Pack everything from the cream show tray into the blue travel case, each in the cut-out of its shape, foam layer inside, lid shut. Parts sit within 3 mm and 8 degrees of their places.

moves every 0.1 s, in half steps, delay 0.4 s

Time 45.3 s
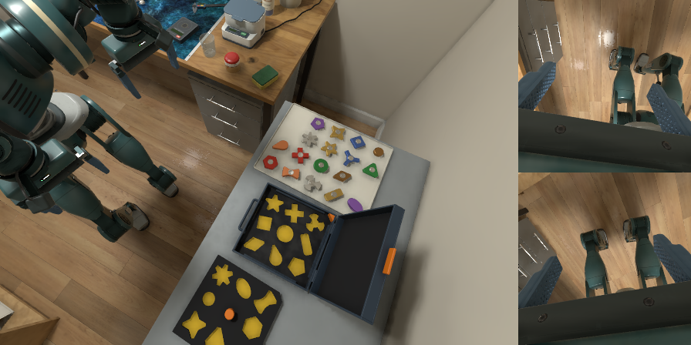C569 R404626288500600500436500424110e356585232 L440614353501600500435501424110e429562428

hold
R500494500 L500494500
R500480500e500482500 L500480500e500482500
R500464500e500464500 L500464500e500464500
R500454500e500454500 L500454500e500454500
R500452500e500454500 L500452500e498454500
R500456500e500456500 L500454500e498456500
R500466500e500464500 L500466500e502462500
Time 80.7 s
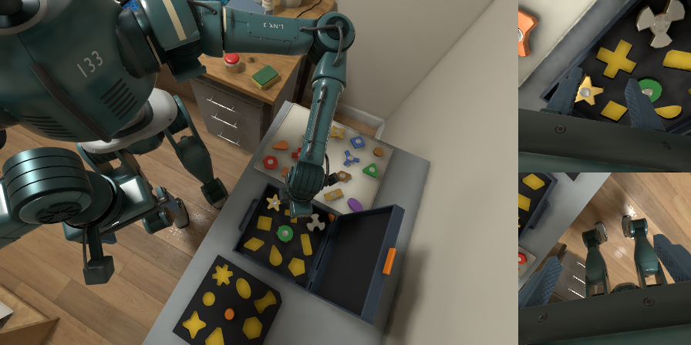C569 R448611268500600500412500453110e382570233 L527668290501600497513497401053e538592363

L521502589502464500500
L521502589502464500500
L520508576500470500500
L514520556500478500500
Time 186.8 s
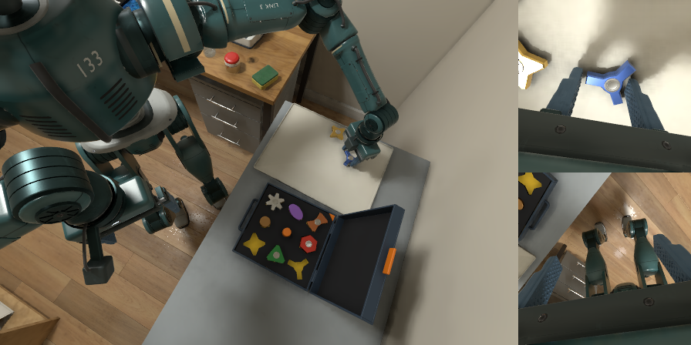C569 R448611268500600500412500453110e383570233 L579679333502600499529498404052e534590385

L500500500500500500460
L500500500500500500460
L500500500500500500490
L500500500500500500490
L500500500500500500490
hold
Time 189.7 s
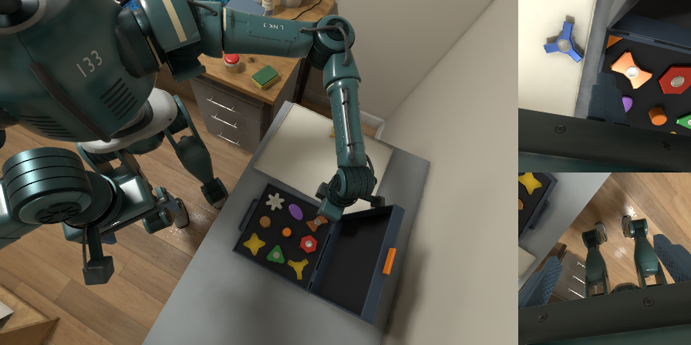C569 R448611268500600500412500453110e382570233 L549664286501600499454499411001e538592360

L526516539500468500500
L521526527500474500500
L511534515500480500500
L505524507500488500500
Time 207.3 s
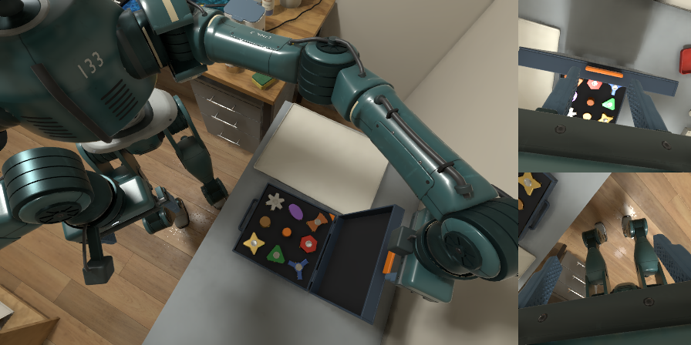C569 R448611268500600500412500453110e383570233 L562609250513599492455499411059e528574322

hold
L500502500
hold
L502500500
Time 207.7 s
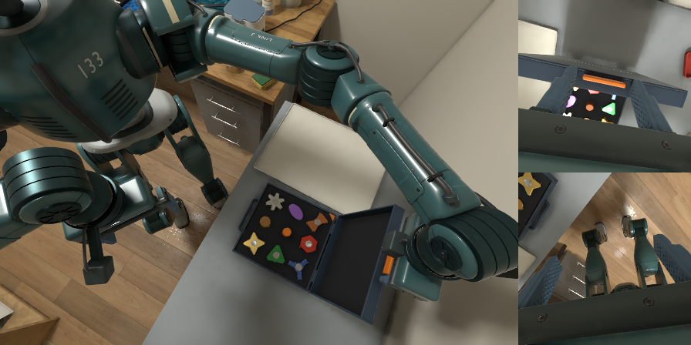C569 R448611268500600500412500453110e383570233 L562616249513599492455499411064e529576322

hold
hold
L500500500500500500483
hold
hold
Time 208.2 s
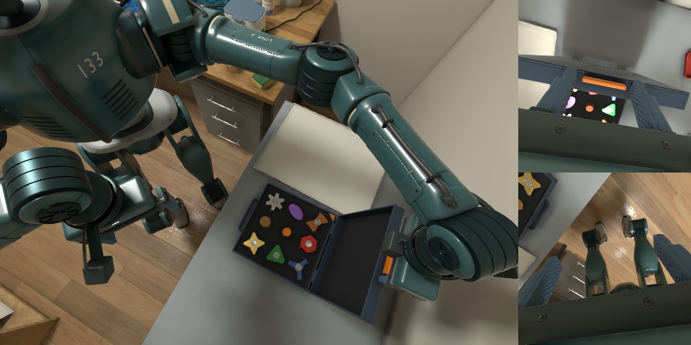C569 R448611268500600500412500453110e383570233 L563616249513599492455499411064e529577322

hold
L493498503500500498500
L484494509499500496500
L470492516497500495496
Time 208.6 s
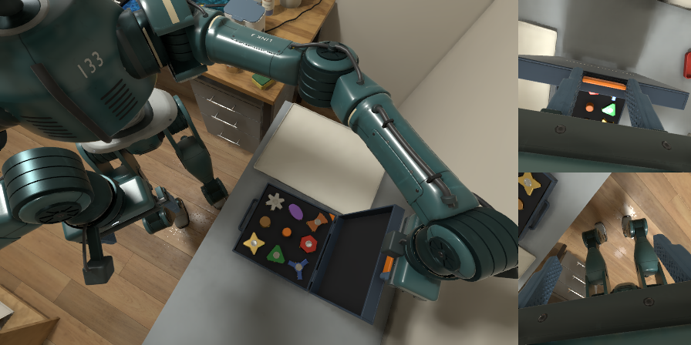C569 R448611268500600500412500453110e383570233 L563616249513599492455499411050e529576322

L456490523495500493500
L442490530496500491505
L431494536494500490500
L423500540494500488500
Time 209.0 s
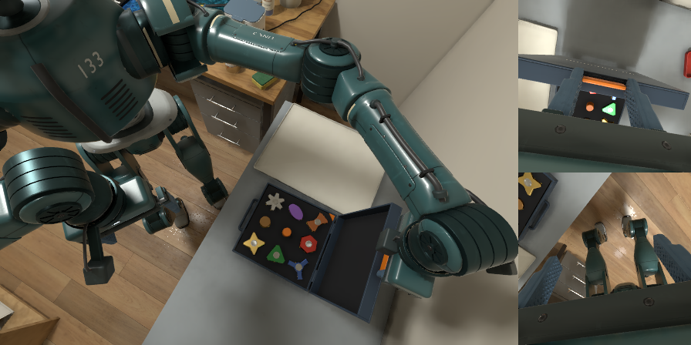C569 R448611268500600500412500453110e383570233 L560615250515598491455499411050e530577325

L417506543495500487500
L417516543495500487500e510502539
L417524543494502488500
L419532541495500487500
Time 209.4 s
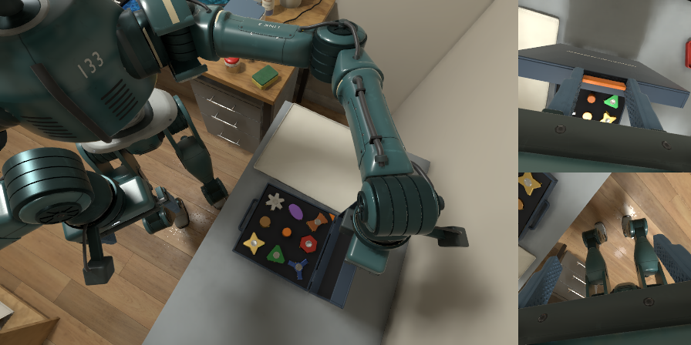C569 R448611268500600500412500453110e383570233 L547614257523596486455498411050e535578336

L423538540493500486500
L426546537493500486500
L431554536493500486500
L433560534493500486500
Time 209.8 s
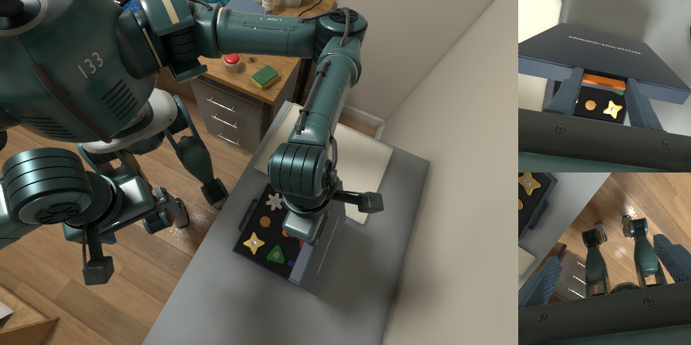C569 R448611268500600500412500453110e382570233 L528617266534592481455498411050e537579345

L440566532493500486500e495524468
L444572529492500488500e490530463
L449578525494500488500
L458578521495500487500
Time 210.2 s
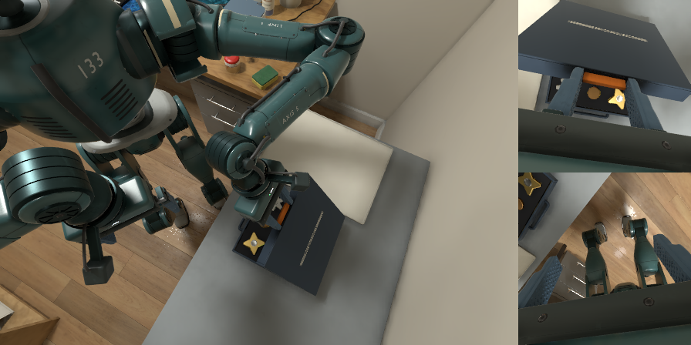C569 R448611268500600500412500453110e383570233 L512628274544586475454498411050e537583345

L465578519493500486500
L472576514494500488500
L479572512496500491500e478546470
L484564509495500493500e479538477
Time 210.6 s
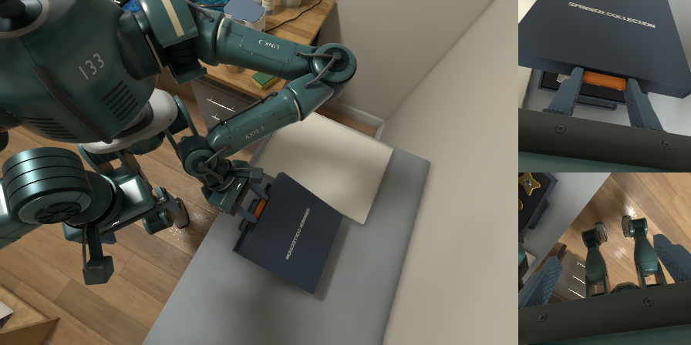C569 R448611268500600500412500453110e383571233 L500645280553580471454498411050e535590337

L488556506495500493500e482534482
L493542505497500495500
L495526503498500498500
L496514501
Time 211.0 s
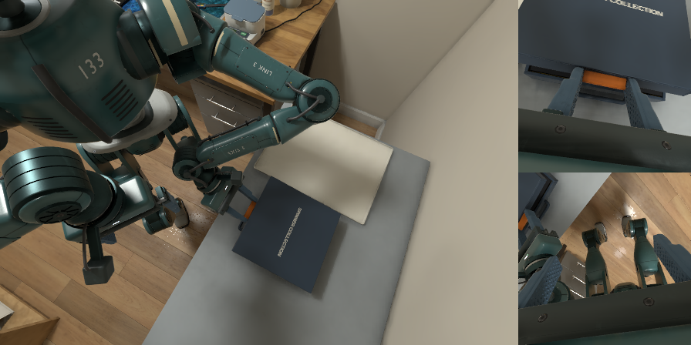C569 R448611268500600500412500453110e383570233 L495661282560573467454498411050e530602328

L498506502
hold
L498500502
hold
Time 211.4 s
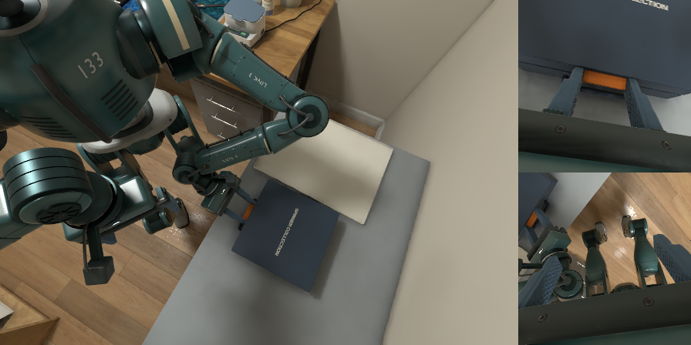C569 R448611268500600500412500453110e383570233 L494669283564569465454498411050e527608325

L498500502502500502535
hold
hold
hold
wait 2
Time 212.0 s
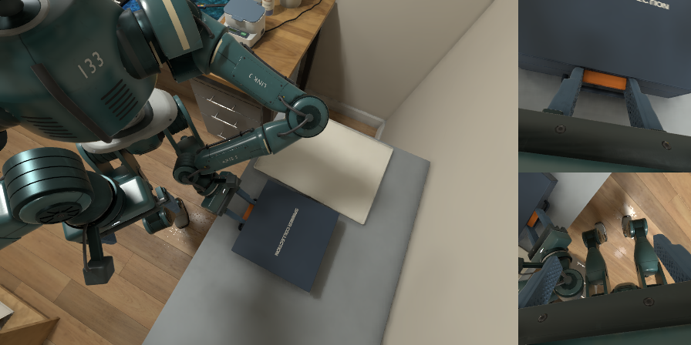C569 R448611268500600500412500453110e383570233 L493670283563569466454498411053e527609325

hold
hold
L495494503
L486484507
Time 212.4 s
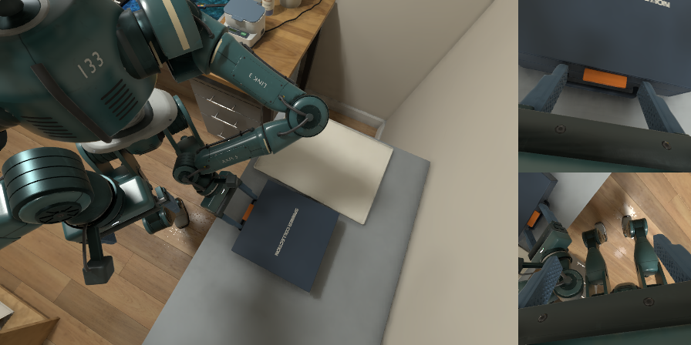C569 R448611268500600500412500453110e382570233 L493670283563570466454498411085e527609325

L484466507503500505500
L491446504507500514500
L502430498513500523500e530444529
L507418495516500530500e537432543
L509420496516500530500e532440548
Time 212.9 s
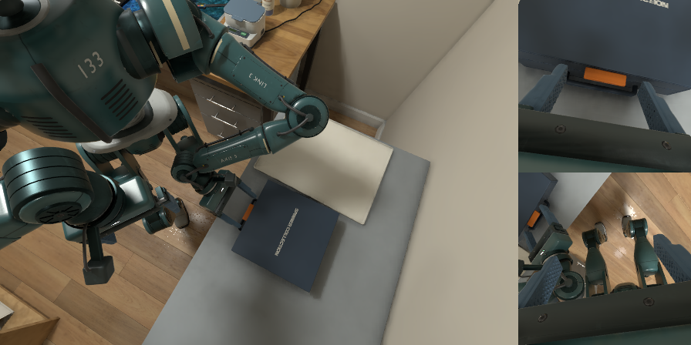C569 R448611268500600500412500453110e383570233 L492668284563570466454498411085e526609324

L507432497516500530500e523450544
L505452497511500523500
L502478498
hold
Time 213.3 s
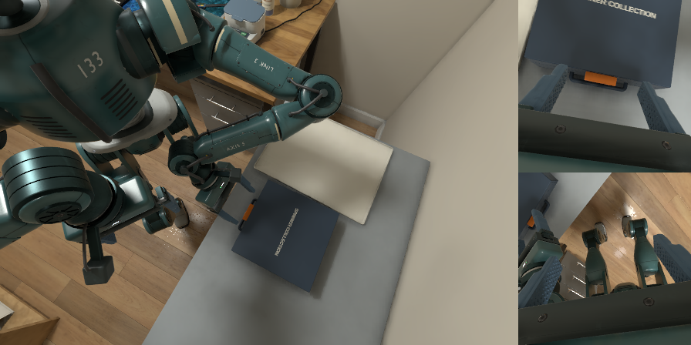C569 R448611268500600500412500453110e383570233 L492653284551582472454498411085e532598330

hold
hold
L500500500
hold
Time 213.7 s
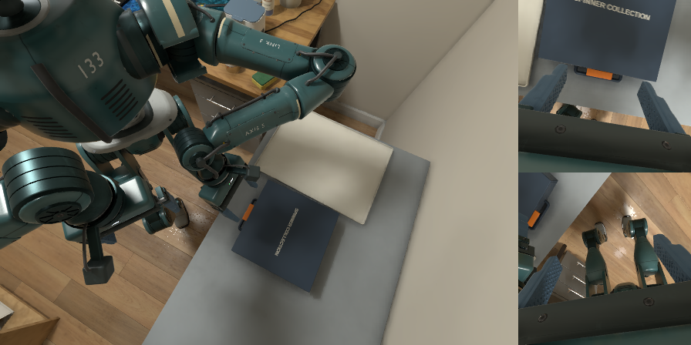C569 R448611268500600500412500453110e383570233 L493642283537590478454497411085e535591337

hold
hold
hold
hold
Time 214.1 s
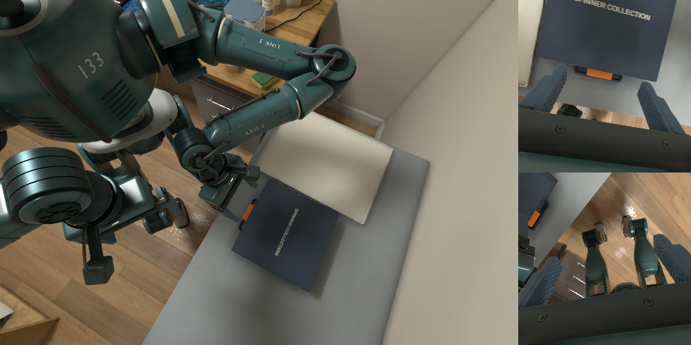C569 R448611268500600500412500453110e383570233 L493643283537590478454498411085e535591337

hold
hold
hold
hold
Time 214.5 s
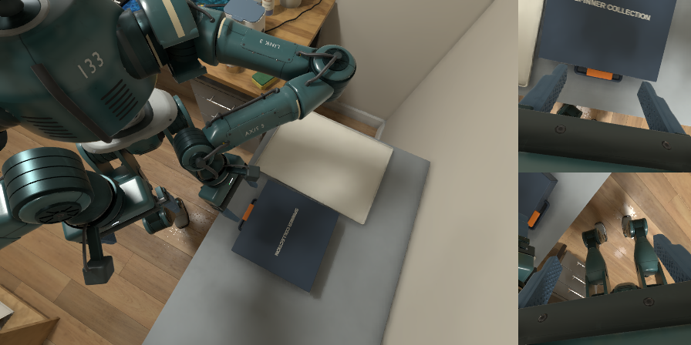C569 R448611268500600500412500453110e383570233 L493642283537590478454498411085e535591337

done
